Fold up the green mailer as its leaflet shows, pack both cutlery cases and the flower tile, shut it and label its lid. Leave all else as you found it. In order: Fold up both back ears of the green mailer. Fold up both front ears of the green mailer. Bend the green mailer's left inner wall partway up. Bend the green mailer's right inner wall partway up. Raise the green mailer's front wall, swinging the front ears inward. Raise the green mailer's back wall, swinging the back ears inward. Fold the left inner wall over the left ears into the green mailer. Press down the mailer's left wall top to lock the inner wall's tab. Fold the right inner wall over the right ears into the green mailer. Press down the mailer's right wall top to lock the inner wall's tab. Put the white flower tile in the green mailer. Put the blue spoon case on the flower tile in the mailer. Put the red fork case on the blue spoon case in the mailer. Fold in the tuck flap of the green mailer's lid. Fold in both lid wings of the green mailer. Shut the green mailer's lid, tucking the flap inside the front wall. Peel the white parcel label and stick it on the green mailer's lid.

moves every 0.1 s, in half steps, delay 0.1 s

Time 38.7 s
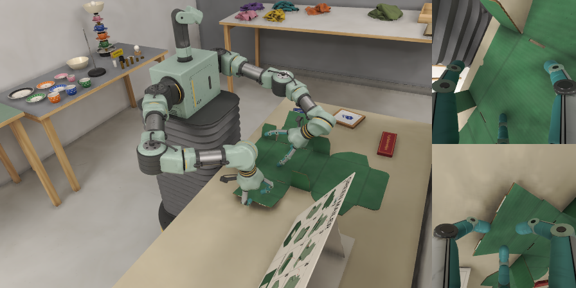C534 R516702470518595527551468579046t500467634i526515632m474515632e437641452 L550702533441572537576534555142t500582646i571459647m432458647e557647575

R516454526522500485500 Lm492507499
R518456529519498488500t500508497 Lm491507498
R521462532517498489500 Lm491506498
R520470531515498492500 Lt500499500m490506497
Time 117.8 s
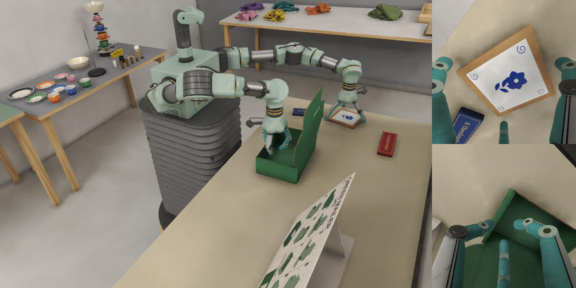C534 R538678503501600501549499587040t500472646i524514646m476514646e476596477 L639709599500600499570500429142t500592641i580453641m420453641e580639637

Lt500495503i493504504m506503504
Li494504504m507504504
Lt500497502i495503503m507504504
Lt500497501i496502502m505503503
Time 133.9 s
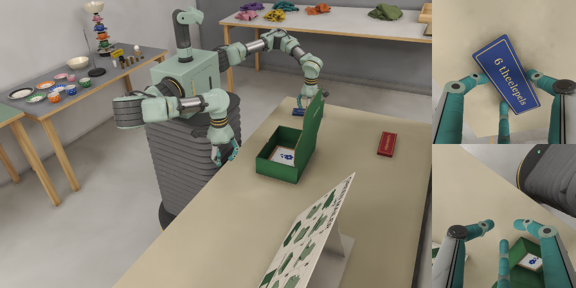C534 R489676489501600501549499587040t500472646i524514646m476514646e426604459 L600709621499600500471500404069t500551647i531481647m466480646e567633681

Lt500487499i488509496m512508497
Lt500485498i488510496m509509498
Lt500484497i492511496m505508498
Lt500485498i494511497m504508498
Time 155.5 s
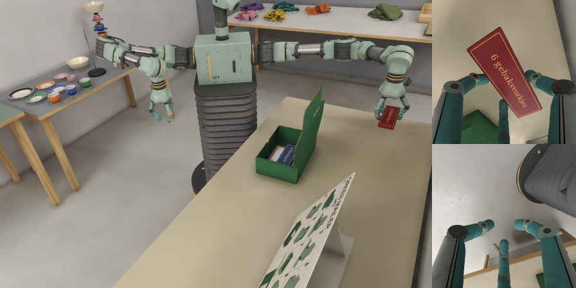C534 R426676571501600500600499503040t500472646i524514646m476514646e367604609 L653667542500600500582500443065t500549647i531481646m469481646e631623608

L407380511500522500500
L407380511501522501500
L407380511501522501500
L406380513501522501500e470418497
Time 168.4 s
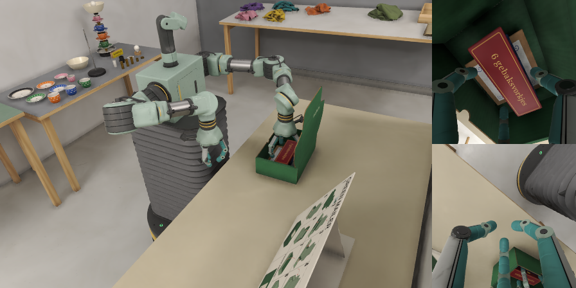C534 R481677493499600499532501595031t500477646i520512646m480512646e422605460 L552697527500600500587500451102t500559647i551470646m449471646e551636597

R538458527494450505500 L498426504
R538458527494448505500 L501418507497502500500
R538458527494448505500 L508420520494506500500
R537458529495448507500 L515428538490510498500
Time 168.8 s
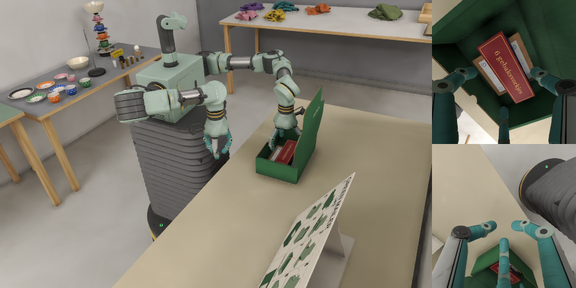C534 R487671497497600496504504600031t500477646i520512646m480512646e430599464 L553686528500600499587499450102t500559647i551470646m449471646e550628599

R538458530495450507500 L524442559486514497500
R538458530494450505500 L531450572483518496500e532494595
R540458529494450505500 L535458579480520496500e533502608
R538458527494448505500 L537460582478522496500
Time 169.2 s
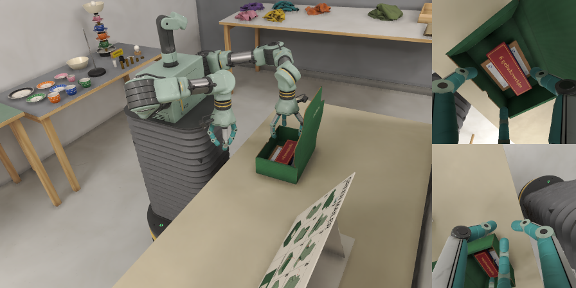C534 R493665501495600492476507597031t500477646i520512646m480512646e438593469 L557677537502600491582493443102t500559647i551470646m449471646e555625613

R538458527493448507500 L537460582478522496500
R536460527493448507500 L536460584478522496500
R537458529494450505500 L536460584480522496500
R536460527494450505500 L536460584480522496500
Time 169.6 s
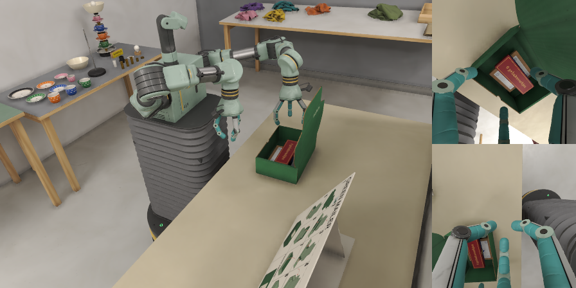C534 R500659505494599486450509586031t500477646i520512646m480512646e445587476 L563671549502598478574484435102t500559647i551470646m449471646e558625632

R537458526494450505500 L537460582480522496500
R537460526493448504500e530470545 L536460581479522495500
R537458526493448501500 L536460581479522495500
R536458527493448501500 L536460581478522496500
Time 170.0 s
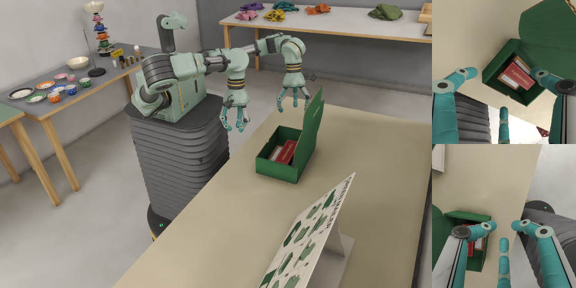C534 R506652509496598482427510568031t500477646i520512646m480512646e449582483 L570665562501594467566475429102t500559647i551470646m449471646e558626649

R534458526493450498500 L536460581478522496500
R534458526493450498500 L536460581478520496500
R534460526493450495500 L536462581479520495500
R534460526493448495500 L537462580479520495500
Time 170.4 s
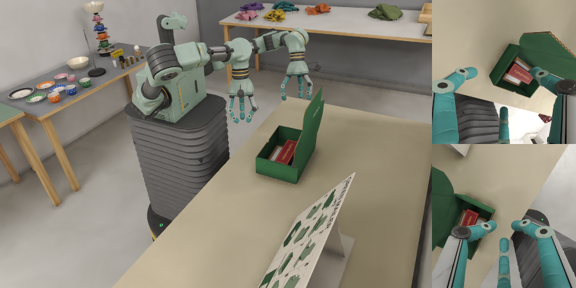C534 R512646513503597478412513545031t500477646i520512646m480512646e452579488 L576659575499590456556464426102t500559647i551470646m449471646e555629664

R533460524493448495500 L537462580480522496500
R534458523492448497500 L537462577480522496500
R534458523492450497500 L540464561479522498500
R534460523493450495500 L542470540479522498500
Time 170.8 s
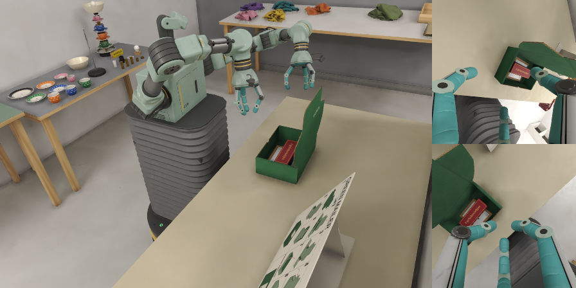C534 R518640517511596475403516518031t500477646i520512646m480512646e453576492 L582653587494584446547455424102t500559647i551470646m449471646e551630674

R534460523493450495500 L546478506479522500500
R534460523493448495500 L549486477479522500500
R534460523493448495500 L555492450479522503500
R533460521493448495500 L558496436479522503500
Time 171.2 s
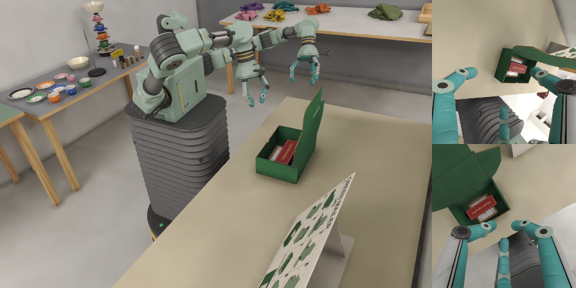C534 R525634521520595476402518489031t500477646i520512646m480512646e454575495 L590651586487577438538446425102t500559647i551470646m449471646e553631670

R534458523493450495500 L560498429480522505500
R534458523493450495500 L559500428480522505500
R530462521493454495500 L553498433481520503500
R526466520493458495500 L550500439481518503500
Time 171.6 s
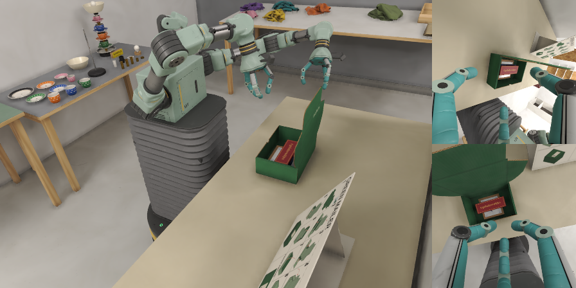C534 R530628524527594479408519465031t500477646i520512646m480512646e455574498 L599651576477570433531440427102t500559647i551470646m449471646e558631652

R520472517494464497500 L538498449486514502500
R512480510 L523496466490508501500
hold
hold
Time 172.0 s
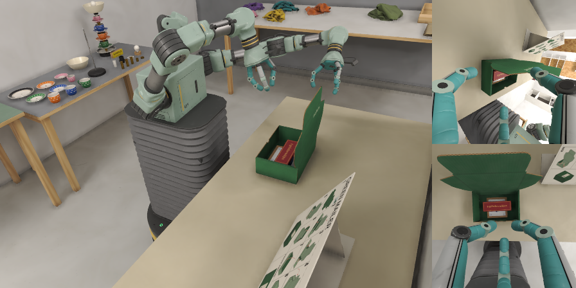C534 R534624527532593481416519449031t500477646i520512646m480512646e456573499 L605651568471564429527435429102t500559647i551470646m449471646e559629637

hold
hold
hold
hold
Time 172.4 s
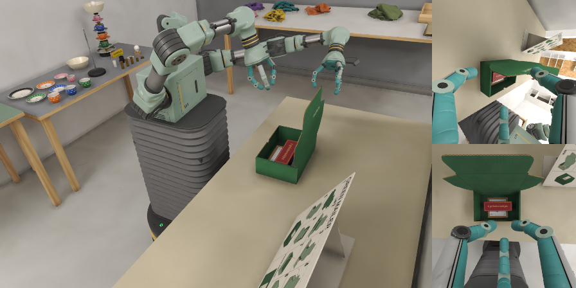C534 R534624527532593481417519448031t500477646i520512646m480512646e456573499 L605651568471564429527434430102t500559647i551470646m449471646e559629637

R497498497 L493498498
R496498496 L490498498
L490498498
hold
hold
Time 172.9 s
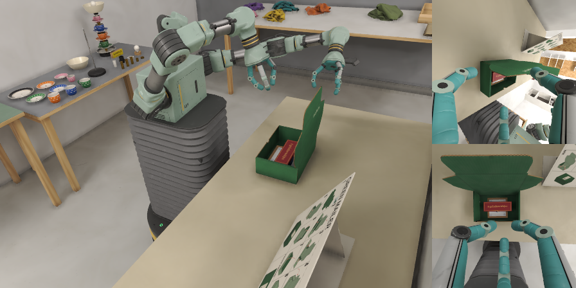C534 R534624526532593481417519448031t500477646i520512646m480512646e456574498 L605651567471564429527434429102t500559647i551470646m449471646e559629638

hold
B498500501
B495499502
B493498503
hold
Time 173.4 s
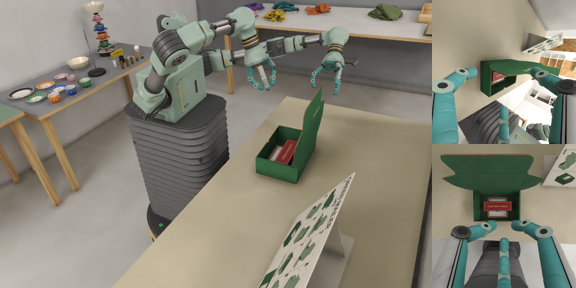C534 R533624528532593482417519448031t500477646i520512646m480512646e455573499 L603651569471564429527434430102t500559647i551470646m449471646e557629639

hold
hold
hold
hold
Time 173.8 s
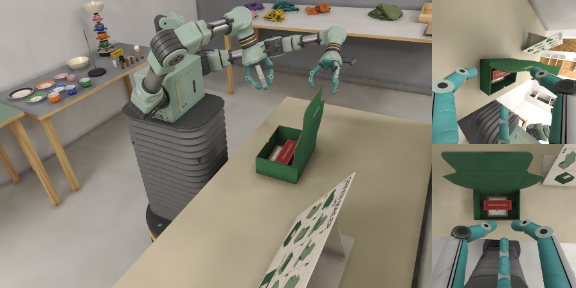C534 R533624527532593482417519448031t500477646i520512646m480512646e455574499 L603651569471564429527434430102t500559647i551470646m449471646e557629639

hold
hold
hold
hold
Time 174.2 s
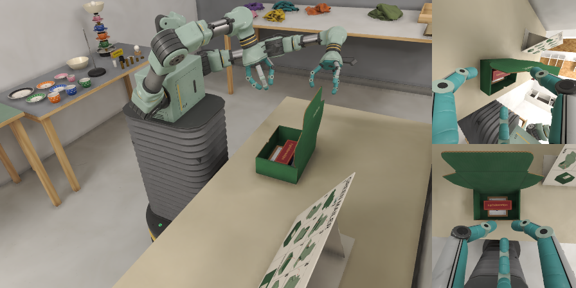C534 R532624528533593482417519448031t500477646i520512646m480512646e454573499 L603650569472564429527434430102t500559647i551470646m449471646e557629639

hold
R534498496
R570498491
R604498486
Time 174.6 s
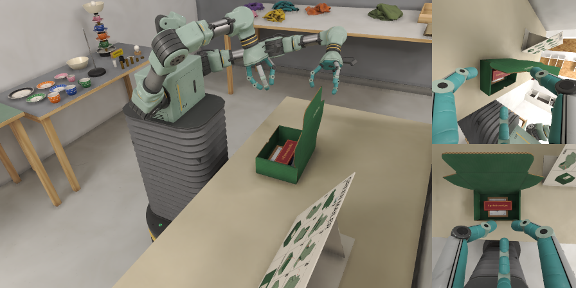C534 R536624527532593482417519448031t500477646i520512646m480512646e457574501 L603650569471564429527434430102t500559647i551470646m449471646e557629639

R615500484
R618498484
R615498484
R608498485
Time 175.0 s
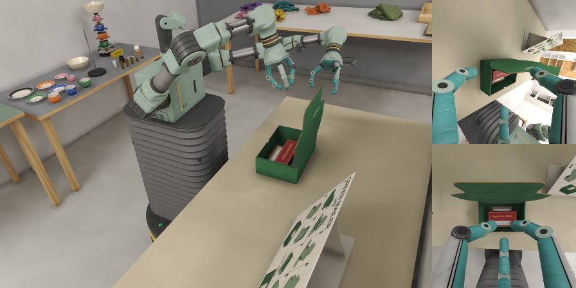C534 R558624524532593482417518448031t500477646i520512646m480512646e471580510 L603651569471564429527434430102t500559647i551470646m449471646e557629639

R601496486
R580498490e582564572
R548496494e557548548
R519498497
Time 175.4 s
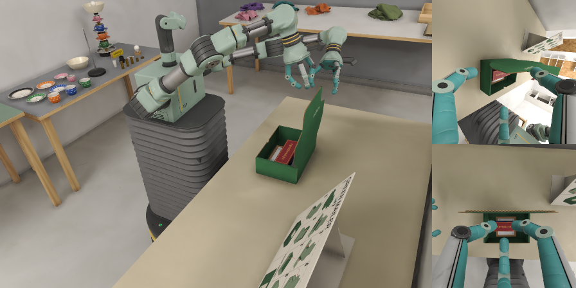C534 R571624523532593482417518448031t500477646i520512646m480512646e484588521 L603651569471564429527434430102t500559647i551470646m449471646e557629639

hold
L492496500
hold
hold
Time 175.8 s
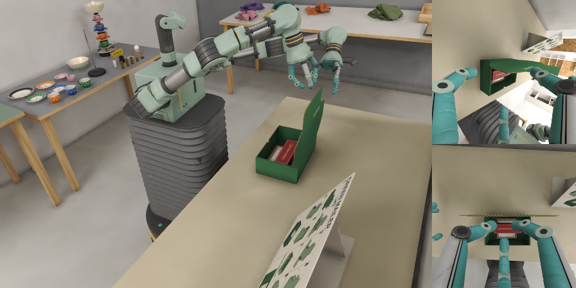C534 R571624523532593482417519448031t500477646i520512646m480512646e484589521 L603650569471564429527434430102t500559647i551470646m449471646e557629639

hold
hold
R494498500
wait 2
R518514487t500499500i501501500m499500500
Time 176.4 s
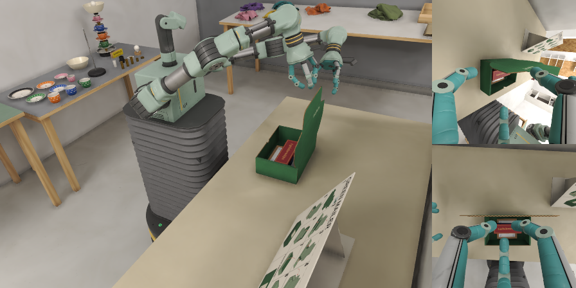C534 R571624523532593482417519448031t500477646i520512646m480512646e484589521 L603651569471564429527434430102t500559647i551470646m449471646e557629639

R541530474
R542546472
R526552481
R505552493
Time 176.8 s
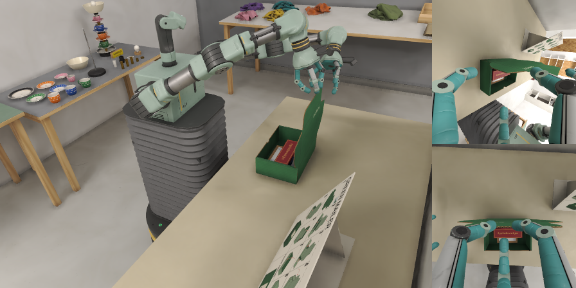C534 R578631519532593482417518448033t500476646i521513646m479512646e490596525 L603651569471564429527434430102t500559647i551470646m449471646e557629639

R494550497
R490538498
hold
hold
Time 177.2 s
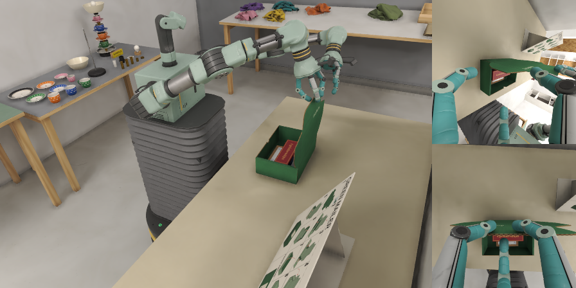C534 R577637519532593482417519448033t500476646i521513646m479512646e489597519 L603650569471564429527434430102t500559647i551470646m449471646e557629639

R496500501
hold
hold
hold
hold
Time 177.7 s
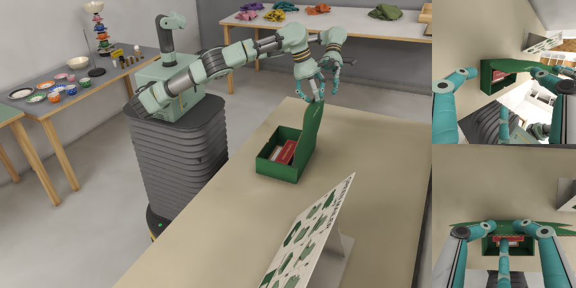C534 R577637519532593482417519448033t500476646i521513646m479512646e489597519 L603651569471564429527434430102t500559647i551470646m449471646e557629639

R493498498
hold
R493496498
hold
hold
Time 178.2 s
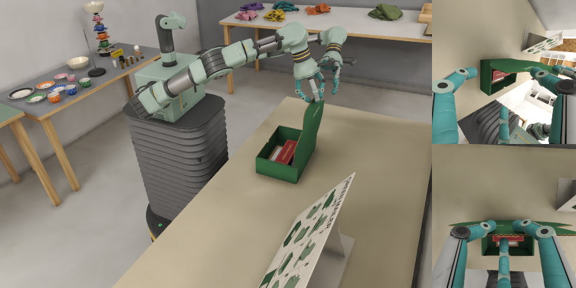C534 R577637519532593482417519448033t500476646i521513646m479512646e489597519 L603651569471564429527434430102t500559647i551470646m449471646e557629639

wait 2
Rt500504500i496497500m504498500
hold
Rt500504500
Rt500504500i496498500m504498500
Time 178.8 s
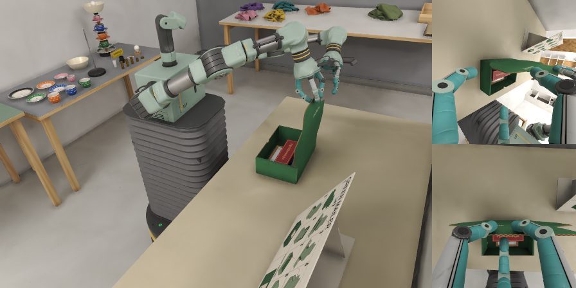C534 R577637519532593482417519448025t500479646i518510646m482510646e489597519 L603651569471564429527434430102t500559647i551470646m449471646e557629639

Rt500504500i496498500m504498500
Rt500504500i496498500m504498500
Rt500505500i496498500m504497500
Rt500505500i496498500m504497500
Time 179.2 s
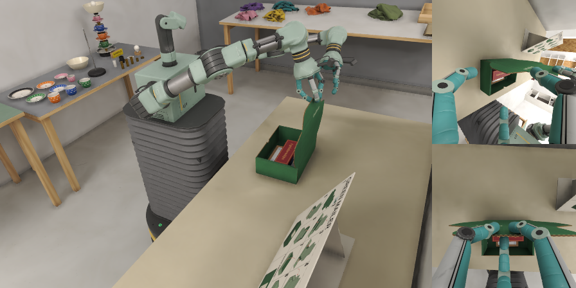C534 R577637519532593482417519448017t500483646i514508647m486509646e489597519 L603651569471564429527434430102t500559647i551470646m449471646e557629639

Rt500505500i496497500m504497500
Rt500505500i496497500m504498500
Rt500505500i496497500m500500499
Rt500506500i495498500
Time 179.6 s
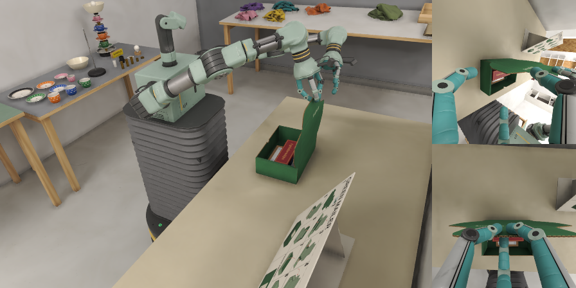C534 R577637519532593482417519448008t500488647i510505647m489507647e489597519 L603651569471564429527434430102t500559647i551470646m449471646e557629639

Rt500506500i495498500
Rm501499500
Rt500505497i494496496m507496497
Rt500509493i489493491m513492493
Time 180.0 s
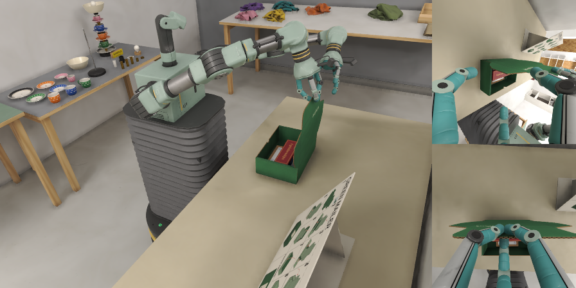C534 R577637519532593482417519448003t500493647i506504647m488507647e489597519 L603651569471564429527434430102t500559647i551470646m449471646e557629639

Rt500513491i485490488m517490489
Ri486491489
R492498500497500497500t500508496i490494494m512493494
R481498506495500491500
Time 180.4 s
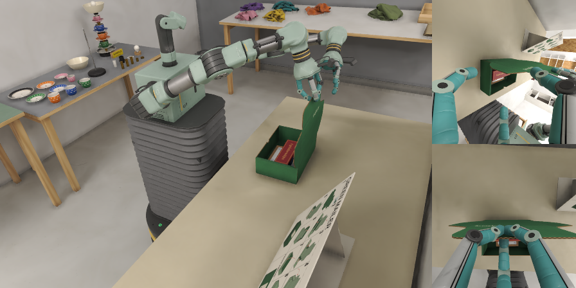C534 R577637519532593482417519448001t500494646i505504645m489506646e489597519 L603651569471564429527434430102t500559647i551470646m449471646e557629639

R470498511492500485500
R458502519491500481500
R455506522488500478500t500509495i489493493
R458510522487500477500t500511494i488493491m514492492
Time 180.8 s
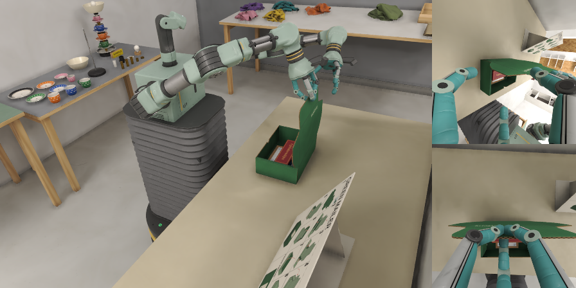C534 R572637522541588476419524447001t500493646i505503646m489506646e482591511 L603650569471564429527434430102t500559647i551470646m449471646e557629639

R464514517484500474500i487492491m515492492
R473520511484500471500t500512493i485491490m516491490
R480526508482500468500
R486532505482500465500
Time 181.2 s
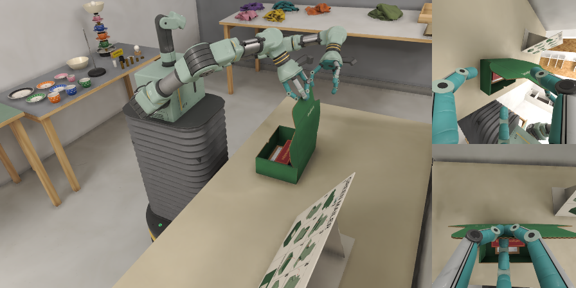C534 R568639524555577468423532444000t500493646i505503645m490505645e476588505 L603650569471564429527434430102t500559647i551470646m449471646e557629639

R490540504479500465500m515492491
R494546500480498467500
R500550497479498468500
R502552496482500471500i485493490m513493493
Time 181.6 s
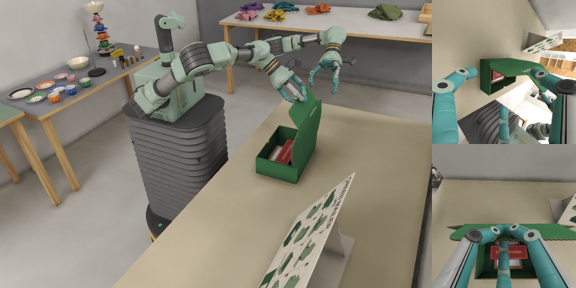C534 R567642525567563462430539441000t500493646i506502645m491504644e475587504 L603650569471564429527434430102t500559647i551470646m449471646e557629639

R503554497484500474500
R502550496488500481500
R502546496492500488500
R502544496m515492491
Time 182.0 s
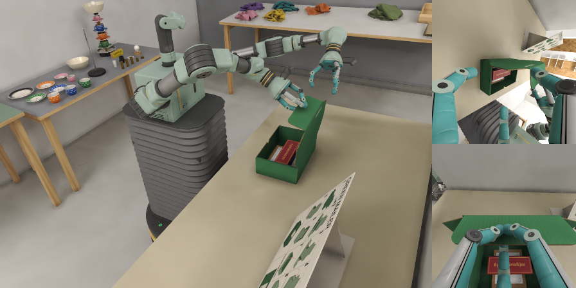C534 R568649524575550457436544437002t500493646i506501646m489506646e477589505 L603650569471564429527434430102t500559647i551470646m449471646e557629639

R503540497499500499500
hold
Rm519490488
hold
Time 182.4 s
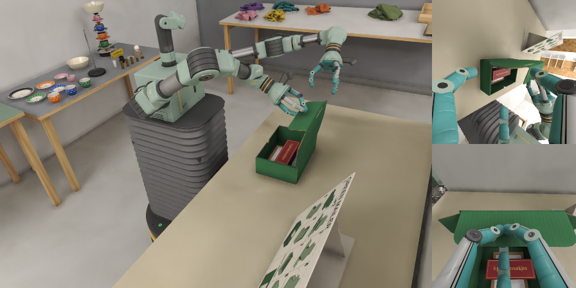C534 R568652524576548457437545437004t500493646i506502645m486508648e479591505 L603650569471564429527434430102t500559647i551470646m449471646e557629639

hold
R496498501501502507500t500510494i487494491m518490488
R491486502502500509500t500500498i497500497m508495494
R486472505505500512500t500486500i511508500m496502497
R481464509505500512500t500481501i516511502m491505499
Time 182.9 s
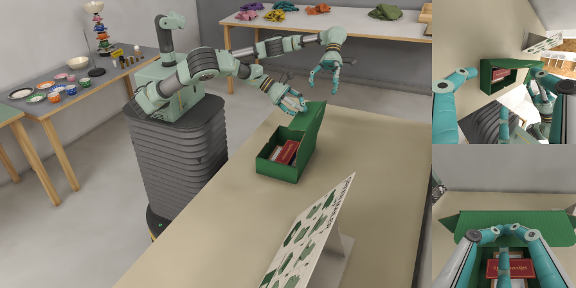C534 R568651524575550457436544437005t500492645i507502644m487508647e478590505 L603651569471564429527434430102t500559647i551470646m449471646e557629639

R480458508506502513500t500481502i518513503m489507500
R481458506505502512500t500490501i514512502m492505501
R478458509t500495500i509507500
R473458511504500504500t500501500i501501500m499500500
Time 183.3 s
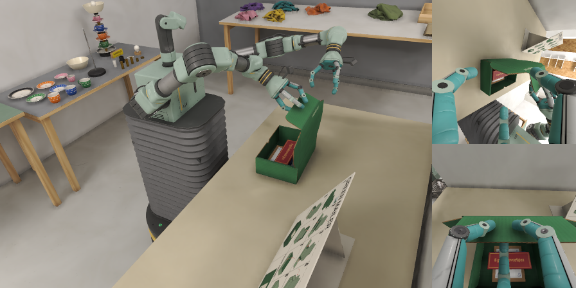C534 R565645526571557459432541439041t500472647i526516647m477513646e475586505 L603651569471564429527434430102t500559647i551470646m449471646e557629639

R459454521i497498500e473466509
R447450522i496497500
R432454497514496503500
R422460462528492507500
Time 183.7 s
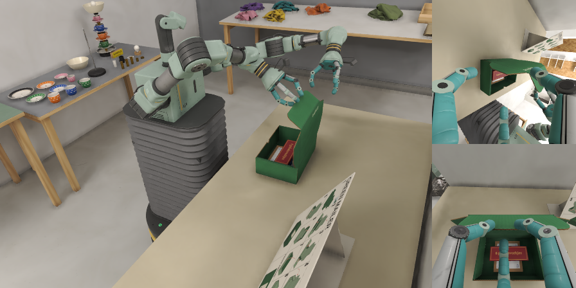C534 R559639529571558460432541439038t500474647i524514646m477513646e469580505 L603651569471564429527434430102t500559647i551470646m449471646e557629639

R417466430539490510500
R415472415543488512500
R419478411543488512500
R426482410545486511500
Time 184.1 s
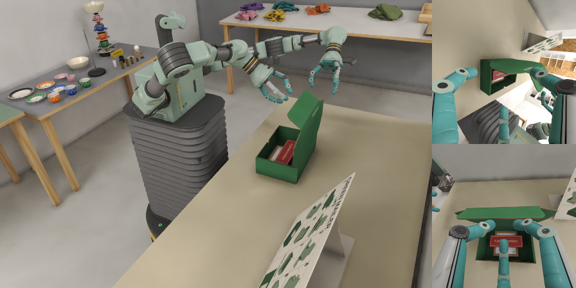C534 R546634519570568476433549444037t500474647i523513646m477513646e452584484 L603651569471564429527434430102t500559647i551470646m449471646e557629639

R441490402545486511500
R454500393545488511500
R466510385545488511500
R472514383546488509500
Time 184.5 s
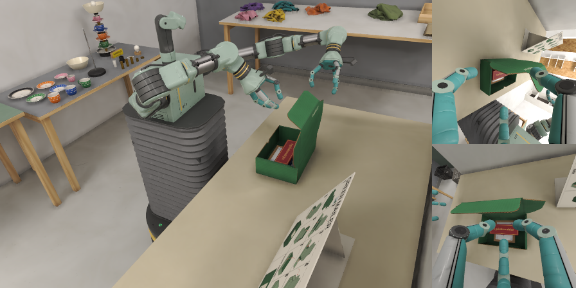C534 R537633505566575498433558453037t500474647i523513646m477513646e437597467 L603650569471564429527434430102t500559647i551470646m449471646e557629639

R476514381546488509500
R477516383546488509500
R480518386543486509500
R484524390543486509500
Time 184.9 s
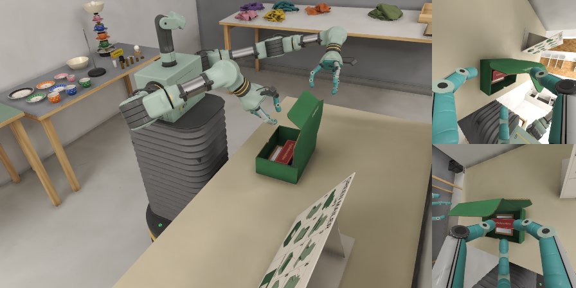C534 R533636487561576522433565464037t500474647i523513646m477513646e430610459 L603651569471564429527434430102t500559647i551470646m449471646e557629639

R500538400543486509500
R516552410545488508500
R535568422545488508500
R543572434542488508500
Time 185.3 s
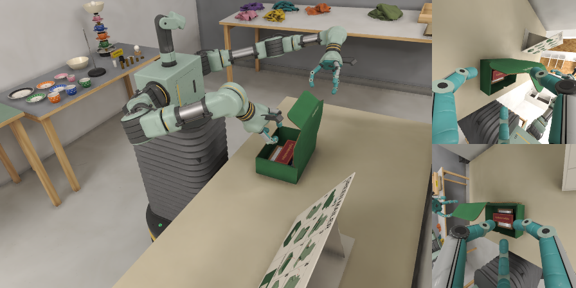C534 R534644469554569547431569478037t500474647i523513646m477513646e435619457 L603650569472564429527434430102t500559647i551470646m449471646e557629639

R536554456531492504500
R521530478
hold
R499498501500500500500
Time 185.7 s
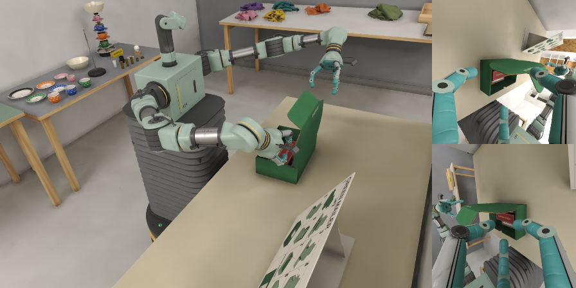C534 R539651464551563558431570485037t500474647i523513646m477513646e445625459 L603651569471564429527434430102t500559647i551470646m449471646e557629639

R496496501
hold
hold
R526526525503500503500 L482528471499500499500t500492500i492505500m508505500
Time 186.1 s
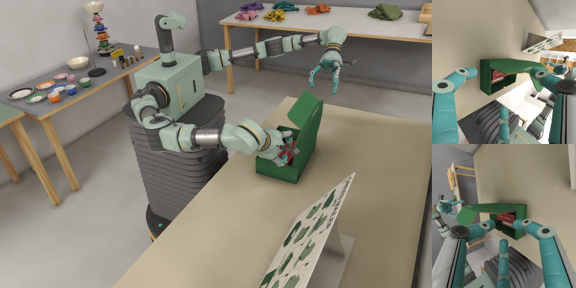C534 R539651464551563558430570485037t500474647i523513646m477513646e445625459 L603650569472564429527434430102t500559647i551470646m449471646e557629639

R550550549504500507500 L467556446497502494500t500488500i489507500m511506500
R565570565 L458572427i489507500m511506500
R563568567503500506500 L462570429t500494500i489506500m511506500
R550560560 L469558436497500497500t500497500i489506500m510506500
